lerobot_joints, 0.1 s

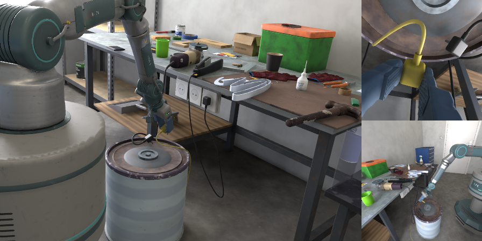R joints 16 76 75 17 -5 2, 758 -211 490, 52 -17 -84, 53 83 16, 28. Torso joints 24. Camera -656 -370 1078, 93 6 -37, 9 -99 7
{"j1.pos": 15.7, "j2.pos": 76.0, "j3.pos": 75.0, "j4.pos": 17.3, "j5.pos": -4.8, "j6.pos": 2.1, "grip.pos": 32, "t1.pos": 23.8}

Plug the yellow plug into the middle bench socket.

{"j1.pos": 13.5, "j2.pos": 74.4, "j3.pos": 80.9, "j4.pos": 29.1, "j5.pos": -18.0, "j6.pos": -9.0, "grip.pos": 0, "t1.pos": 23.8}
